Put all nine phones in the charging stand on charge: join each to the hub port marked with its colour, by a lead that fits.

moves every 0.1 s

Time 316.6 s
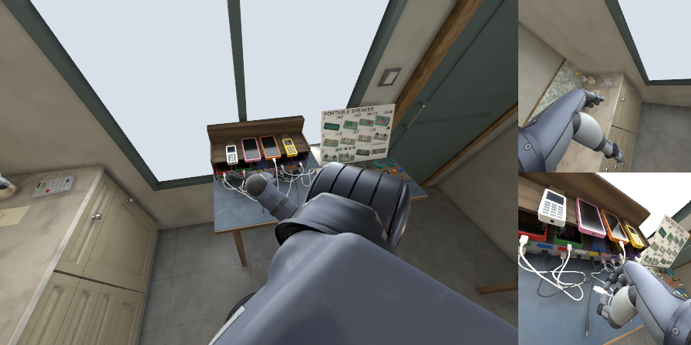C549 R503658358494600507545496589001t517535606i518557609m507544563r490542556l478542551e555630280 L382558299500600500580500439096t515512623i521394624m504394625r487393622l472396602e389556219 E447550

R492491521500531499500e443509518
R493492522500531499500
R492494523500530499500
R493495525500529500500
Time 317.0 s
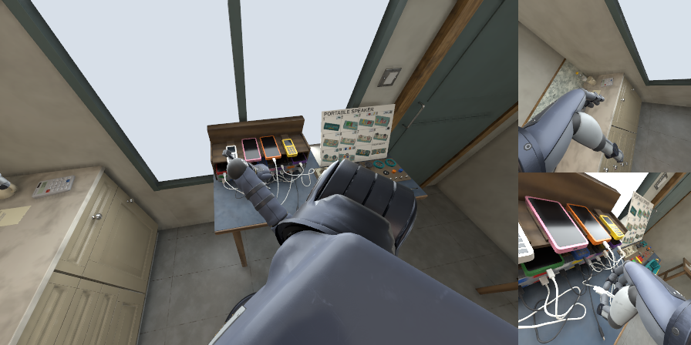C549 R501656366497600509577496563001t517535606i518557609m507544563r490542556l478542551e531632289 L382558299500600500580500439096t515512623i521394624m504394625r487393622l472396602e389556219 E447550

R494496524500527500500
R495497522500524499500
R496497518501519499500
R497498514501513500500
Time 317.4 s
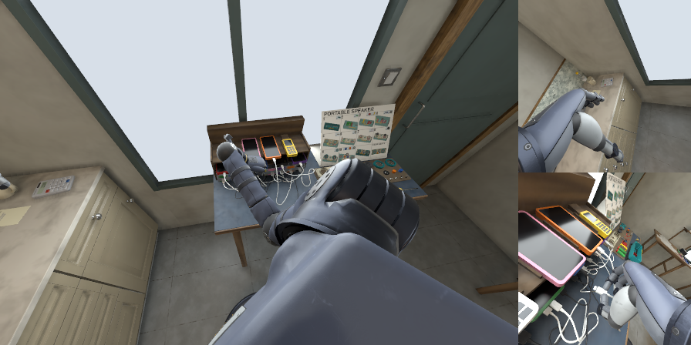C550 R498654377502600509596496526001t517535606i518557609m507544563r490542556l478542551e515627300 L382558299500600500580500439096t515512623i521394624m504394625r487393622l472396602e389556219 E447550

R498499511500509500500
R499499510
R500500508500501500500
R499500506
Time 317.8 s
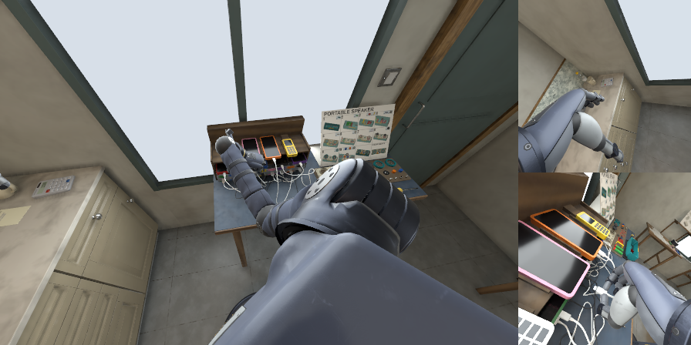C549 R497654381503600509598495518001t517535606i518557609m507544563r490542556l478542551e511625305 L382558299500600500580500439096t515512623i521394624m504394625r487393622l472396602e389556219 E447550

R499500504
hold
hold
R500500500
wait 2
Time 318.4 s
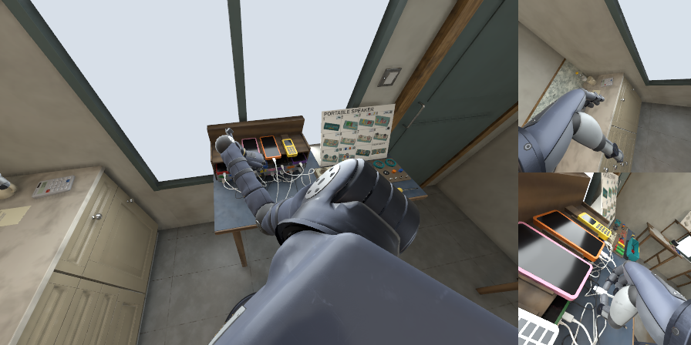C549 R497654383503600509598496518001t517535606i518557609m507544563r490542556l478542551e511624306 L382558299500600500580500439096t515512623i521394624m504394625r487393622l472396602e389556219 E447550

hold
R499500505501501500500
R498500510502502500500
R498500510
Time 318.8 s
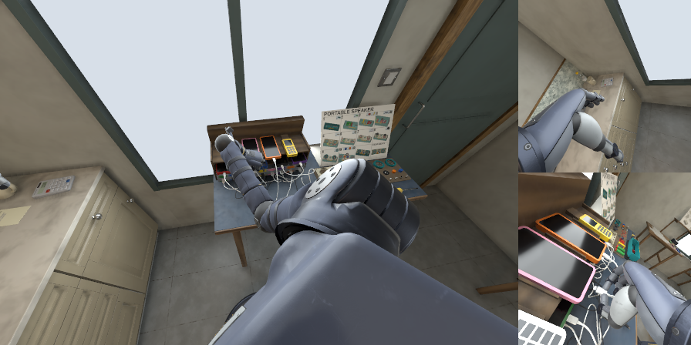C549 R496654386503599511599495516001t517535606i518557609m507544563r490542556l478542551e510623307 L382558299500600500580500439096t515512623i521394624m504394625r487393622l472396602e389556219 E447550

R499500508
R500499506
R500500504
R499500503
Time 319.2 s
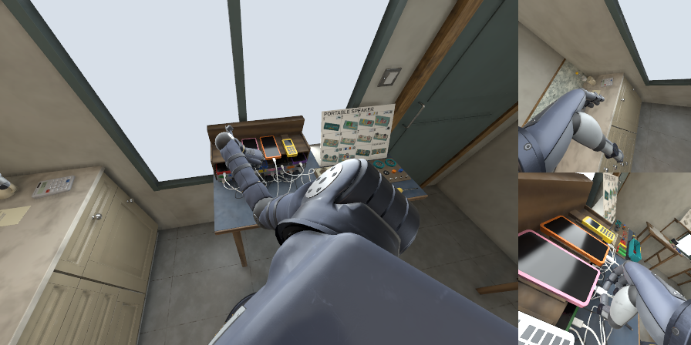C549 R496654388503599511599495516001t517535606i518557609m507544563r490542556l478542551e509622309 L382558299500600500580500439096t515512623i521394624m504394625r487393622l472396602e389556219 E447550

R499499503
R499500503
R499500504
hold
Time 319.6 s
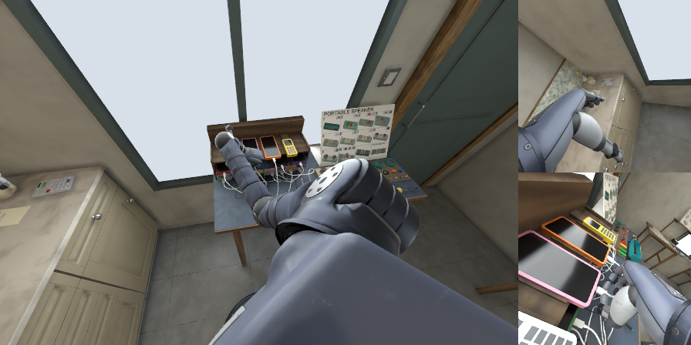C549 R496654389503599511599495516001t516535606i518557609m507544563r490542556l478542551e509621310 L382558299500600500580500439096t515512623i521394624m504394625r487393622l472396602e389556219 E447550

hold
hold
Rt504520488i505480486r500501500
Rt505524484i506477482
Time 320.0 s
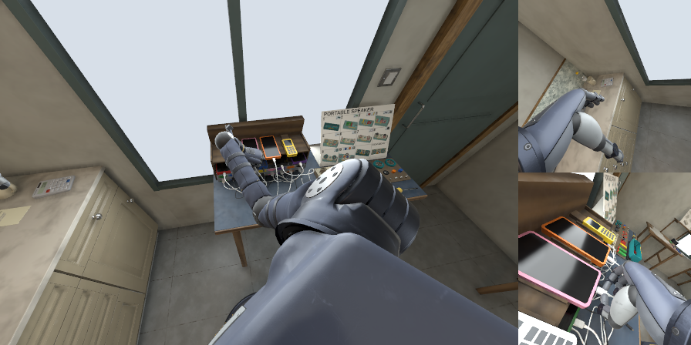C549 R496654389503599511599495516001t516535606i518557609m507544563r490542556l478542551e508621311 L382558299500600500580500439096t515512623i521394624m504394625r487393622l472396602e389556219 E447550

R498499503500501501500i506476481
R498499504500502501500t505525483
R499499505500503500500
R499498506500504500500
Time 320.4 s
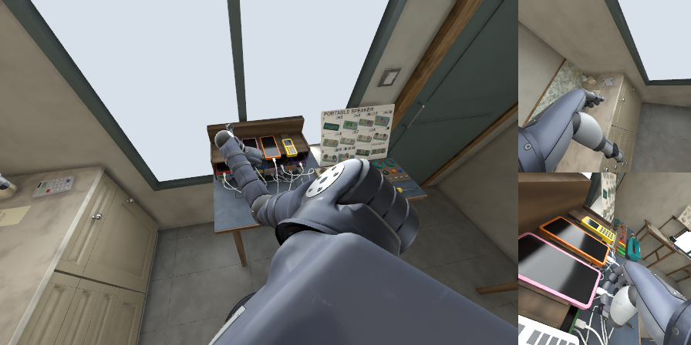C549 R496654390503599510599496512000t516536606i518557609m507544563r490543556l478542551e507621312 L382558299500600500580500439096t515512623i521394624m504394625r487393622l472396602e389556220 E447550

R499499506501504500500
R498499506501504500500
R498500506500503500500
R499500506500503500500
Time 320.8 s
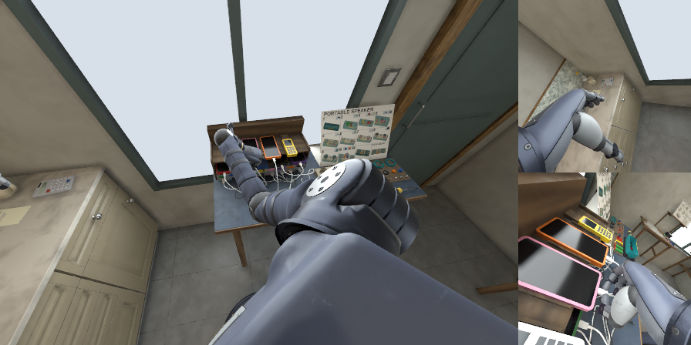C549 R496654391504599511600496507000t514536606i518557609m507544563r490543556l478542551e506619313 L382558299500600500580500439096t515512623i521394624m504394625r487393622l472396602e389556220 E447550

R499500506
R499500505500502500500
hold
hold
R500500503t506519488i505480485
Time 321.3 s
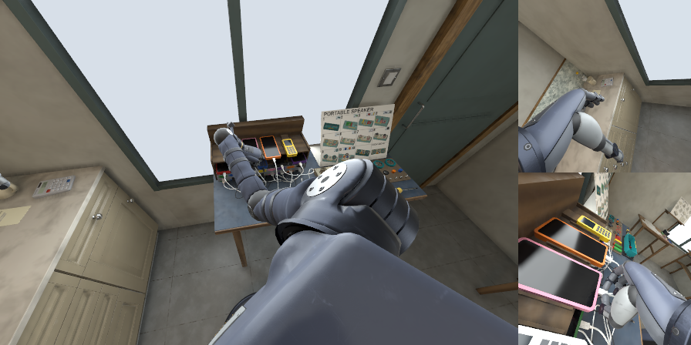C549 R495654391504599510600496504000t514536606i518557610m507544563r490543556l478542551e505618314 L382558299500600500580500439096t515512623i521394624m504394625r487393622l472396602e389556220 E447550

R500500502t502507497i501492496
R500500500t500499500i500501500
R500500499t500498500i500502500
R501498498t500496500i500504500
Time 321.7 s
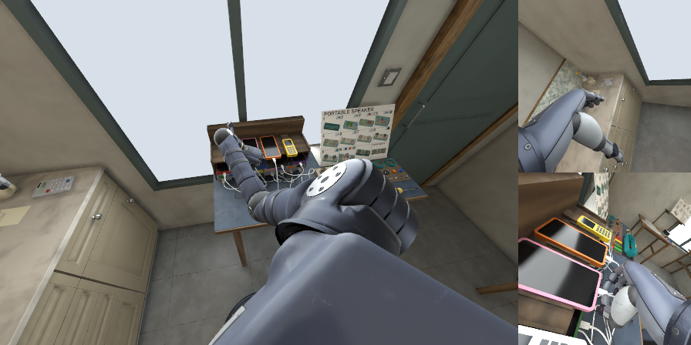C549 R496654390504599511600496504001t514535607i518558610m507544563r490543556l478542551e505619313 L382558299500600500580500439096t515512623i521394624m504394625r487393622l472396602e389556219 E447550

R501495495t500495500i499504499
R502495492t501496500i499505499m500499505r500499502l500499501
R503496489t503499500i500503499m500500506r500498506l501498505
R506496485500497500500i500501499m500500506r500500505l500499504
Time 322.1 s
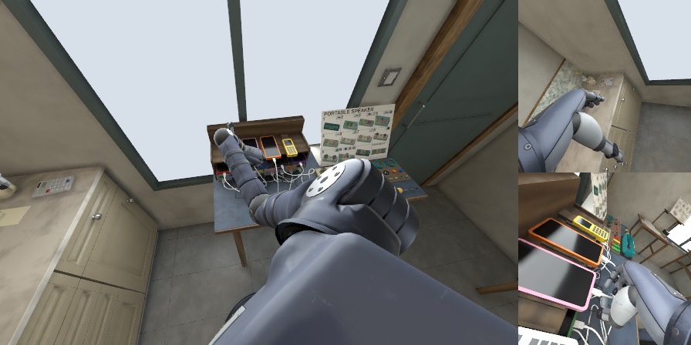C549 R496652388504599511600496504008t515530606i518563609m507544566r490542558l478541552e506620311 L382558299500600500580500439096t515512623i521394624m504394625r487393622l472396602e389556219 E447550

R509496482500493500500m499500506r500500502l500499502
R512497480499484500500r500500502l500500502
R514499480499474500500m500500502
R517501481500468500500m500500502r500500502
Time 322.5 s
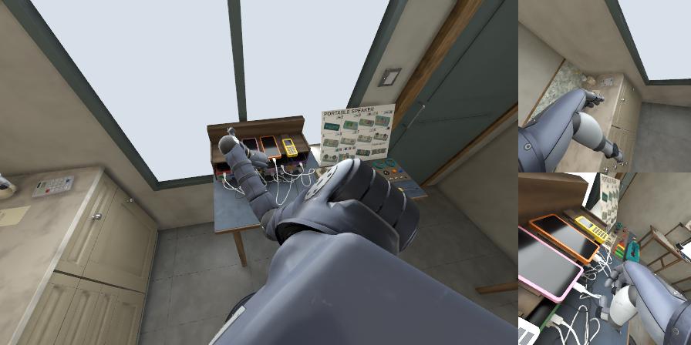C549 R501650379501599511596496529008t517531606i518564608m506544573r490541563l478540557e517628300 L382558299500600500580500439096t515512623i521394624m504394625r487393622l472396602e389556219 E447550

R519502481500465499500i500499500r500500502l501500502
R524505482500464499500r500500502e563509469
R529509483500463500500e577500472
R534513483499463500500r500499501l500500501e582490470
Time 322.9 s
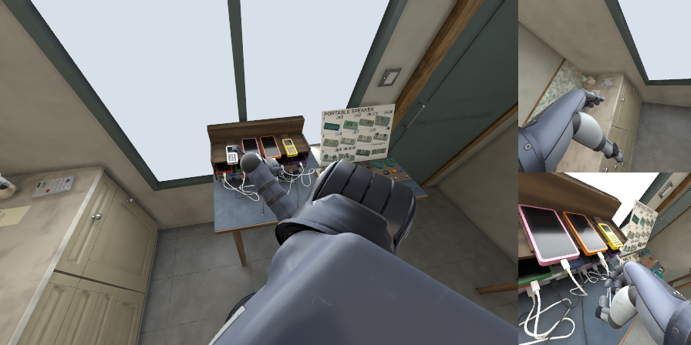C549 R512653371496599510566495575008t517531606i518563608m506543574r490541565l479540559e545631287 L382558299500600500580500439096t515512623i521394624m504394625r487393622l472396602e389556219 E447550

R538515483499464500500r500499501e581479468
R539516483500464500500e579468469
R538518484500464500500e576457474
R536519486500464501500e571448484
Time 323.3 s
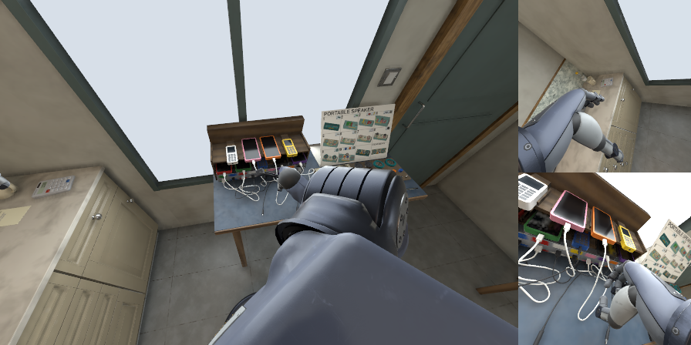C549 R527660363493600505516496599007t517531606i518563608m506543574r490540566l478539559e580618275 L382558299500600500580500439096t515512623i521394624m504394625r487393622l472396602e389556219 E447550

R534519487500464501500e564440497
R530519489500464500500e555435514
R525518491500466500500e544433532
R517514493500474501500
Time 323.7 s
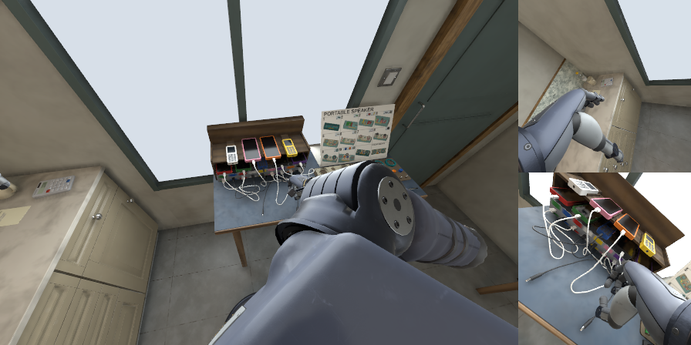C549 R539667358492600501467496594007t517531606i518563608m506543574r490540566l478539559e604590280 L382558299500600500580500439096t515512623i521394624m504394625r487393622l472396602e389556219 E447550

R510510496500482501500
R507508497500486500500e506473528
R507507497500486500500e503484516
R507507496500486500500e500494509
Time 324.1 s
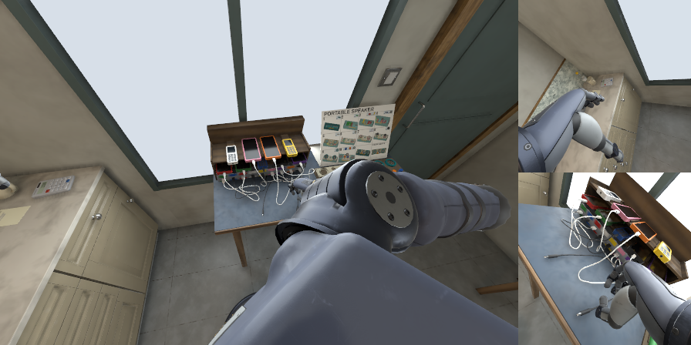C549 R544672355491600499440496580007t517531606i518563608m506543574r490540566l478539559e608578291 L382558299500600500580500439096t515512623i521394624m504394625r487393622l472396602e389556219 E447550

R506507496500486500500e499498507
R506507497500486500500e499498508
R505507498500486499500e498503504
R504507497500486499500
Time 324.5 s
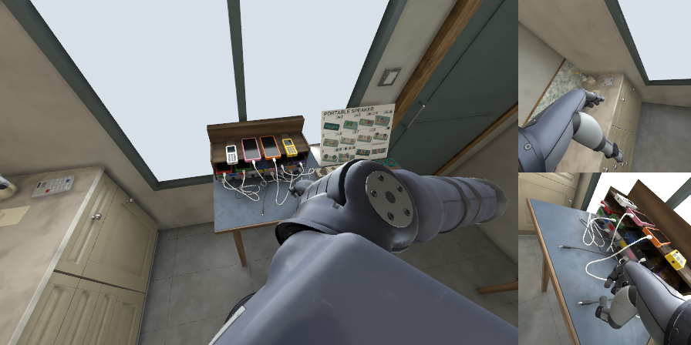C549 R546675354493600497424496565007t517531606i518563608m506543574r490540566l478539559e608577294 L382558299500600500580500439096t515512623i521394624m504394625r487393622l472396602e389556219 E447550

R504507496500485500500
R505509495500481501500e490530483
R505512495501478500500
R504512496501481500500
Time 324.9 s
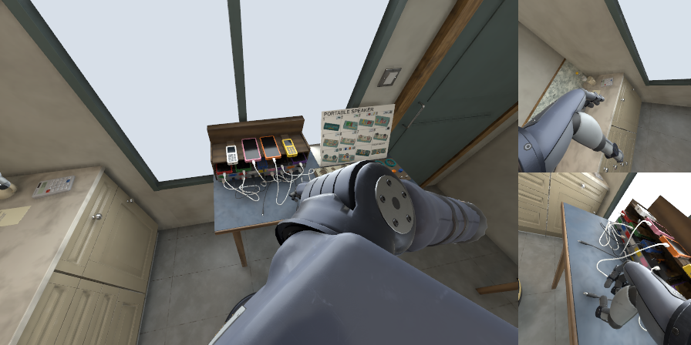C549 R548680352493600495409496542007t517531606i518563608m506543574r490540566l478539559e604589289 L382558299500600500580500439096t515512623i521394624m504394625r487393622l472396602e389556219 E447550

R503510498500486500500
R501508499500491500500
R500506499
R501504499500499500500
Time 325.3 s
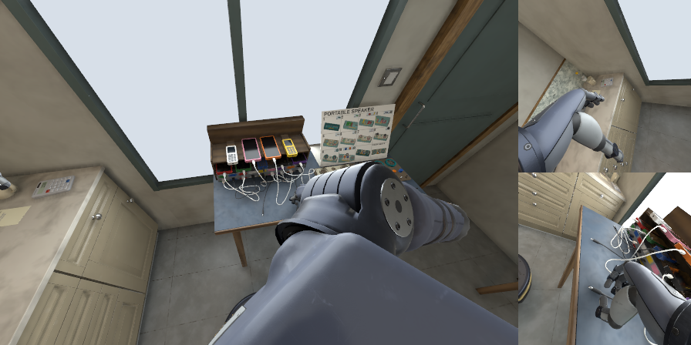C550 R549683351494600495404495528007t517531606i518563608m506543574r490540566l478539559e602592290 L382558299500600500580500439096t515512623i521394624m504394625r487393622l472396602e389556219 E447550

R501502499
hold
hold
hold
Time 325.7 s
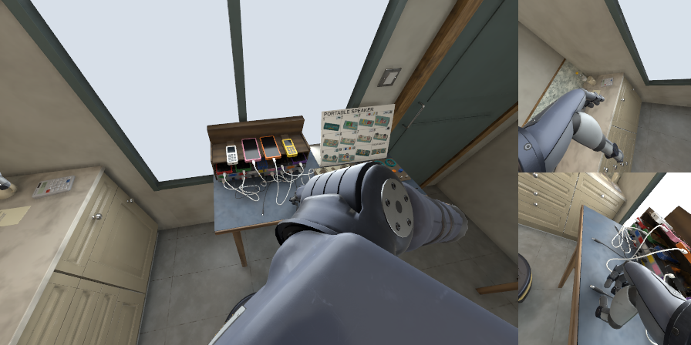C549 R549684351494600495404495528007t517531606i518563608m506543574r490540566l478539559e601593290 L382558299500600500580500439096t515512623i521394624m504394625r487393622l472396602e389556219 E447550

hold
R496504500500501500500
R493509500500503500500
R495511500
